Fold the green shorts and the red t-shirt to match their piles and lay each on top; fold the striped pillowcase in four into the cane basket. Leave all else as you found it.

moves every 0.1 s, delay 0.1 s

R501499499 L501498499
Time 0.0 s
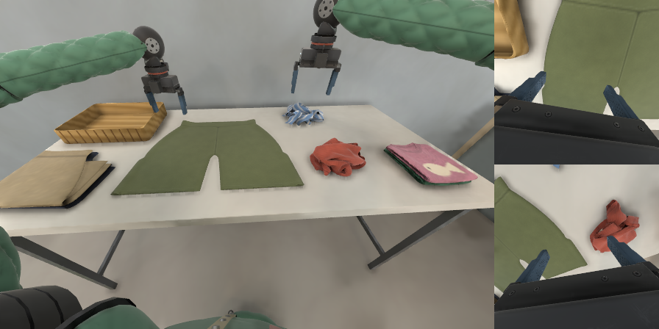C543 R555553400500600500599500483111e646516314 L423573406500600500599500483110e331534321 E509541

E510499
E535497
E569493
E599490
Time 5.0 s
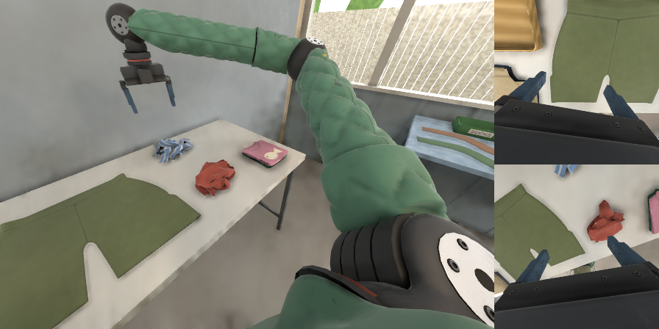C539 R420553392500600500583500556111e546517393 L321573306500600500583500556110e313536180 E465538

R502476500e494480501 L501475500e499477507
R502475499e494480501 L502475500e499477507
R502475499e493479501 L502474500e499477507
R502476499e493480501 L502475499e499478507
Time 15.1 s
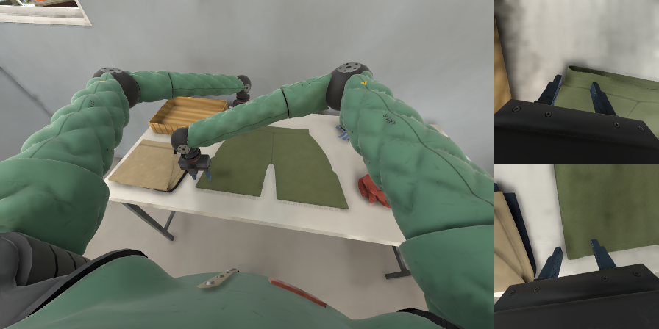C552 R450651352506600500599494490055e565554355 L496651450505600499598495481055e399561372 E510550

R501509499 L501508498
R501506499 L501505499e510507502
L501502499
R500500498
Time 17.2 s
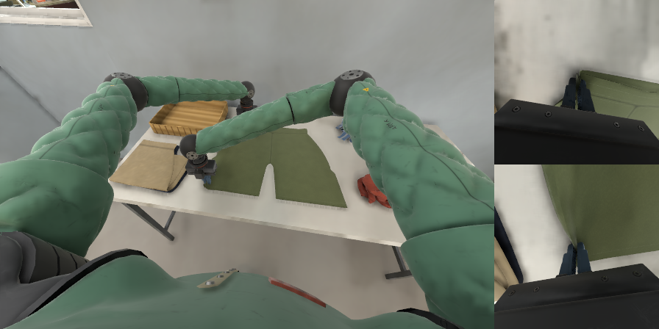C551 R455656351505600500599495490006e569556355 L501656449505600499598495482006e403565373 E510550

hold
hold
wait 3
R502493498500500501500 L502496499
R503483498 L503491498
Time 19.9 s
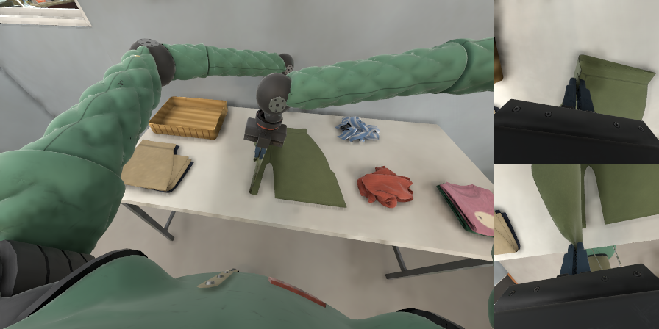C552 R509604340487599503598513483004e636529326 L533625442487599502597513482005e430546378 E510550

R542496492500501503500 L525497494501500503500
R542497492500501502500e542509460 L524498495
R541501492500501502500e539509459 L523500495501500502500
R540504492500501502500 L522501495501500502500
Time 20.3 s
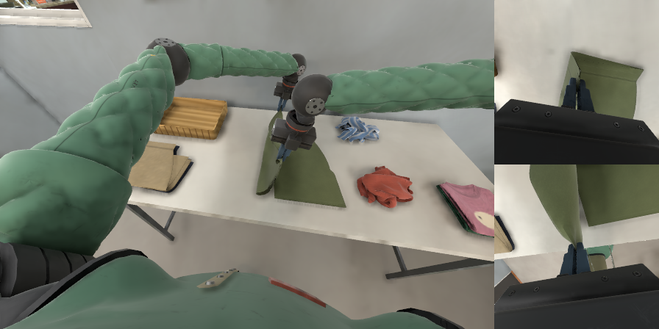C551 R527602337483599503597517481004e654531310 L542624441484599503597516482005e440545378 E510550

R540508492500502502500 L523502495501501503500
R540510491501502502500 L522505495501500503500
R540512492501501502500 L522506495501500503500e538511496
R538513492500501502500 L521506495501500502500e538510496
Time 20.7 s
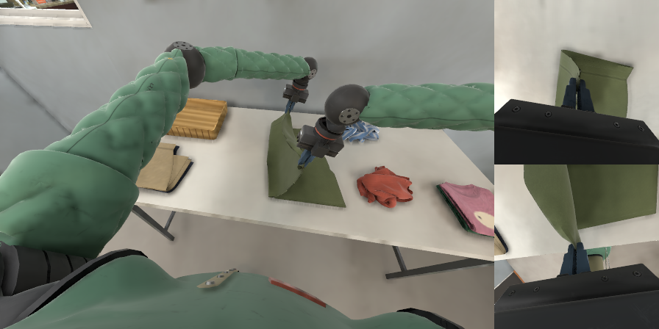C551 R544607334480598505596521479004e670537291 L552627439480598504596521482005e452547377 E510550

R536516493500501502500e525516455 L520507495501500502500e536512495
R535519493501501502500e522517455 L519510496501500502500e537517495
R534522493501501502500e520517456 L518511496501500503500e540517492
R532526493500501503500 L518514495501500503500e539517492
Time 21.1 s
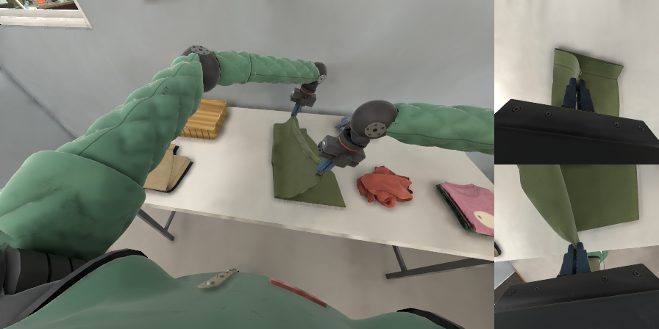C551 R560614331477597506595524479004e680543271 L561631437477597505595524482005e462549376 E510550

R530527494500502503500 L516515496501500503500
R527529495501502503500 L514517497501500503500
R524532495501501502500 L513517497501500503500
R521535495501501502500e506513476 L512518497501500503500
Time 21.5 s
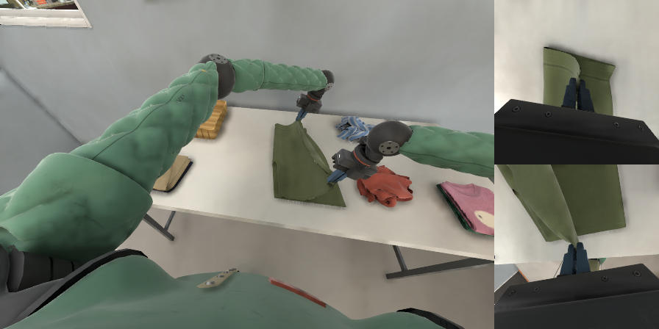C551 R572626329472596507593528477004e686551254 L568637436472596506594528482005e473553373 E510550

R518537495501502503500e504511480 L510520497
R514537496501502503500 L506520498501501503500
R509536497501501502500 L503520498
R505531498501501502500 L503517498501500503500
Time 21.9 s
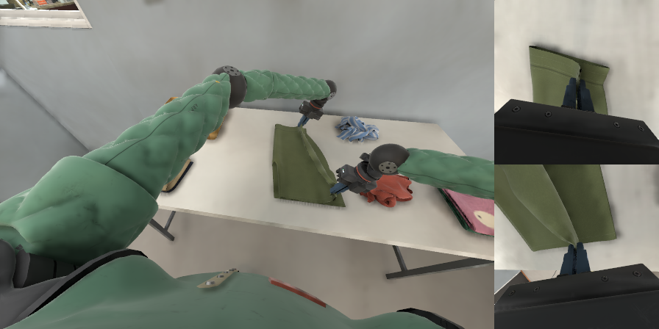C551 R579642328469595509591532475004e688556244 L572647436468595506593532482005e481559371 E510550

R502524499 L500513499
R501516499500501501500 L499509499
R499508499
hold
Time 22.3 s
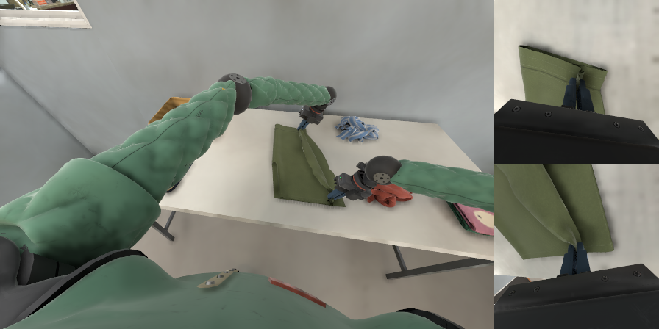C551 R580652328467594509590534475004e687560244 L573652435467594507592534483005e485564369 E510550

hold
L498499499500500501500
hold
L499499499
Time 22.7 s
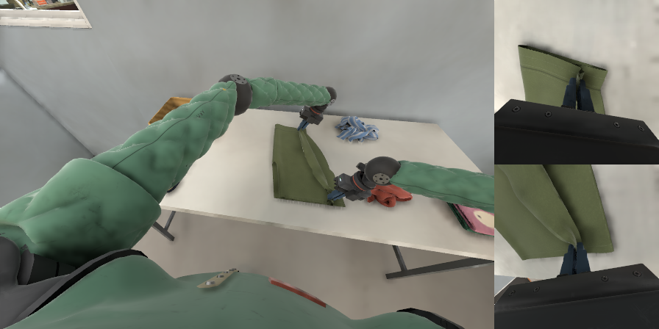C551 R580652328467594509590534475004e688560244 L573652435466594507592535483005e486564369 E510550

hold
hold
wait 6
L498499499
R499499499500500500510 L498499499500500499510
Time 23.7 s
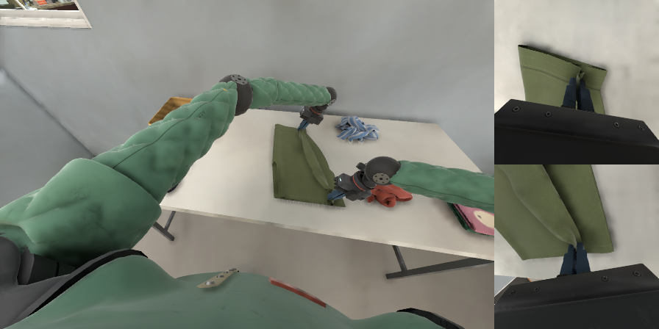C551 R580652328467594509590534475004e688560244 L573652435466594507592535483005e486564369 E510550

R500498499500500499509 L499498499500500498507
R501497498499500497532 L501497499499500497530
R505496498499500495500 L505496498499500495500
R508495498499500494534 L509495497499500494534e509504494
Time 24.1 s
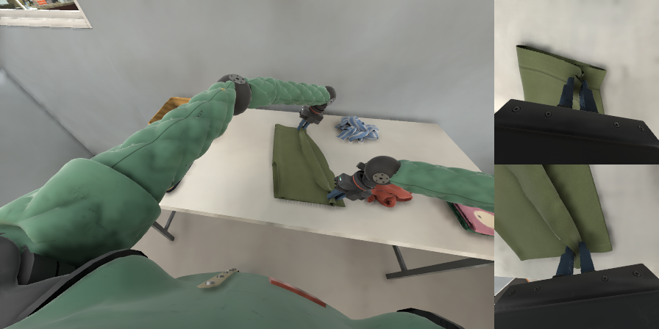C551 R581652327470595508591532474023e688560244 L573652435469595506593532482020e485564369 E510550

R514495496498500493500 L514495496499500493500
R519496495498500492503 L518495495499500492503
R525497494498500492500 L523497493499500492500
R527497495498500492500 L527496493499501492500
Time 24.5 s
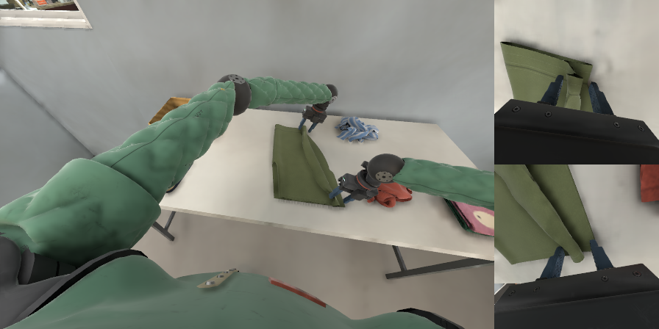C551 R588651326479598506594522474050e688559243 L580651434479598504596521482050e485565369 E510550

R524490496498496491500 L528490491498503491500
R520481498498492490500e500490503 L524481490498507490500e511500495
R514471501498488489500 L517471488498510489500e501493502
R509467504498486489500 L511466486497511490500e494491503
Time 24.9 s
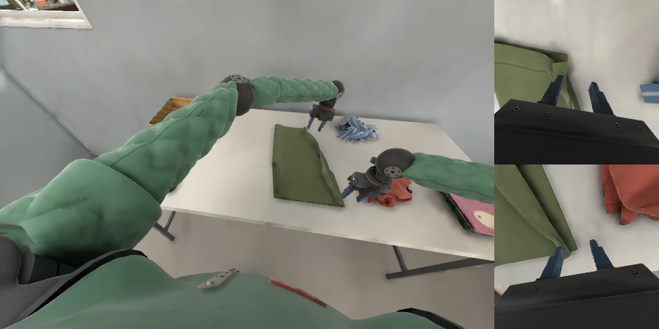C551 R598646325491600502598509480050e688556239 L591646430491600502596509475050e487564368 E510550

R505469506499484492500 L502468486498513493500
R503475507499482497500 L494475486499516497500
R502479508500482499500 L486479488500517499500
R501481509500482500500 L479482489499517500500
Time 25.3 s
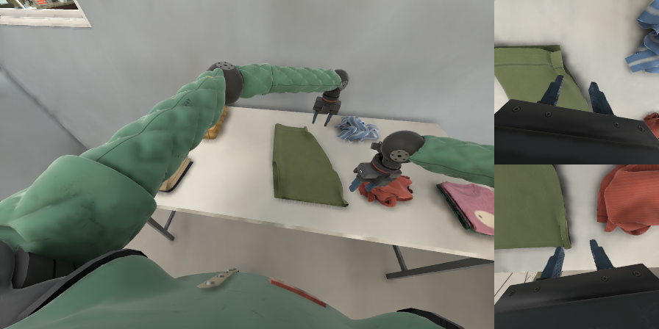C551 R601634328500600500600500504050e688552241 L592634425500600501590501456050e479557372 E510550

R501483510500482500500 L473483490499517500500
R501484511500482500500e498494509 L470483490500517500500
R501485512500481499500e499492510 L467484490500517500500
R501486512500481499500 L466486489499517500500
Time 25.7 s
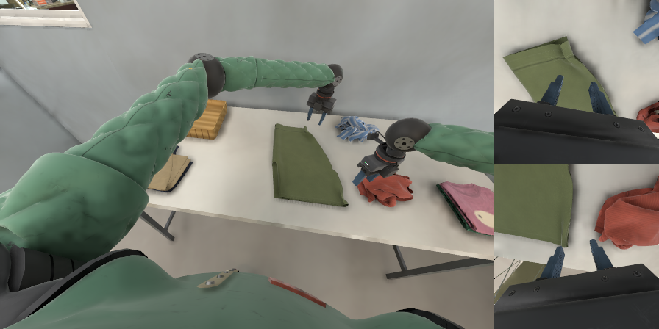C551 R602628332499600500596501529050e688549243 L581628421500600501576501435050e465553375 E510550

R501489513500482500500 L465489489499517500500e471495504
R502491513500482500500 L465491488500517500500
R502494514500482500500 L467493487500517500500
R502496515500482500500 L468496486499517501500
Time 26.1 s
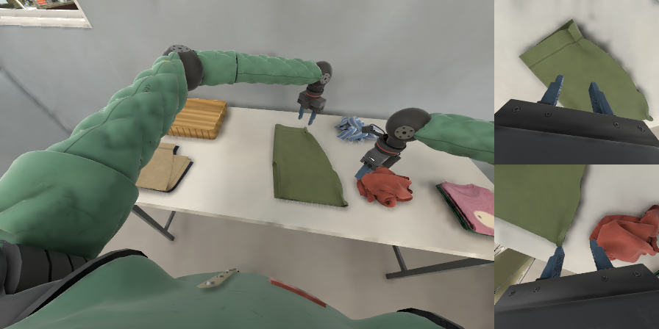C551 R603624338500600500584500554050e688547246 L567624417500600501558501419050e449549378 E510550

R500497516500482500500 L471497485499517501500
R499498516501482500500 L472499483500518500500e476500500
R496499518501482500500 L472499481500518500500
R494499520500482499500e494496525 L471498480500518500500
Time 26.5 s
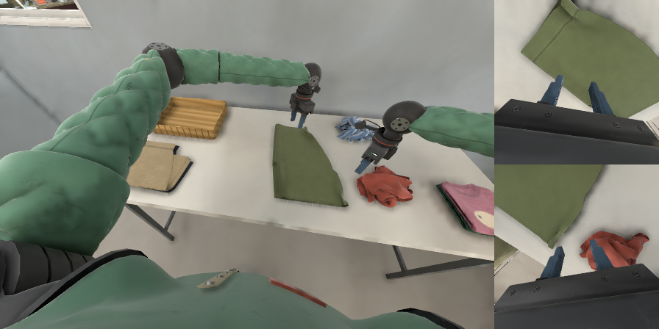C551 R604624345499600500567500574050e687547251 L556624411500600501536501407050e436548378 E510550

R493499523500482499500e492495529 L470498479499518500500
R491499524500482500500e490497531 L470500478499518500500
R490501525500482500500e490499531 L471501476499518501500
R489502525501482500500e488500532 L472502476500518501500
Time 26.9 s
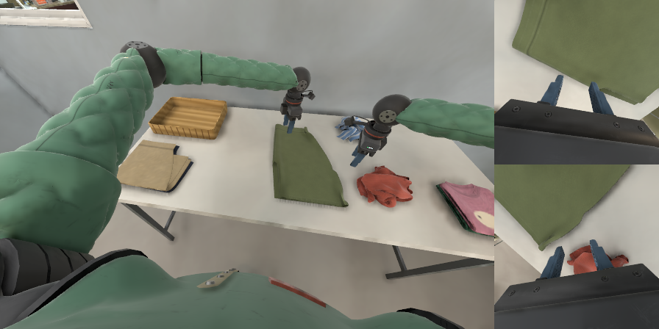C551 R601625355500600499545501589050e684546260 L544624402500600500510500400050e422547378 E510550

R489502524501484500500 L473503477500517500500
R490501522501486500500 L476502479500514500500
R491501517500489500500 L482501483499511500500
R493501512500492500500 L487501487499508500500
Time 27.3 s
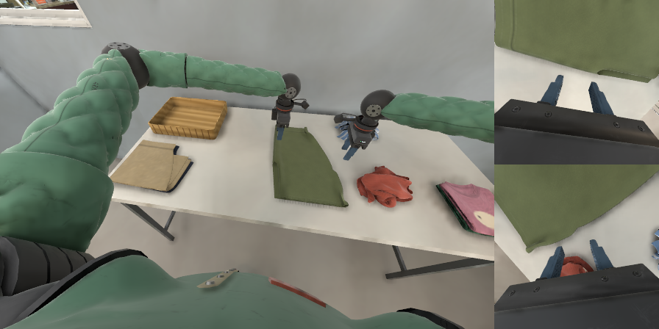C551 R598626365500600500524500597050e681545271 L534626394500600501487501401050e411547376 E510550

R496500507500495500500 L492501492500505500500
L496499496
hold
L499498499
